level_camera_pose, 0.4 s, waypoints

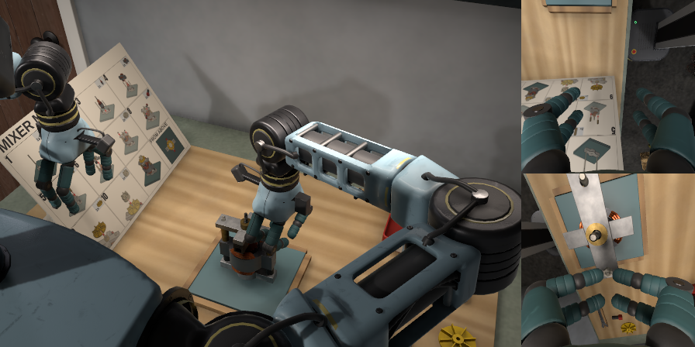R 22 638 592, 0 100 -1, 58 1 81, 9, tips 19 -13 108, 19 13 108, -19 12 108, -19 -12 108. L -314 565 653, 1 100 0, -39 1 -92, 74, tips 18 45 131, 19 -45 131, -19 -45 131, -19 45 131. Base. Camera 780, -1 64 77, 100 1 0
R505659398500600499558501581009t500500500i500500500m500500500r500500500 L422641413501600500461501408074t500500500i500500500m500500500r500500500 B500500500

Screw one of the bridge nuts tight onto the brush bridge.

R506659403500600500459500591009t500500501i500500501m500501500r500499500 L422641413501600500461501408075
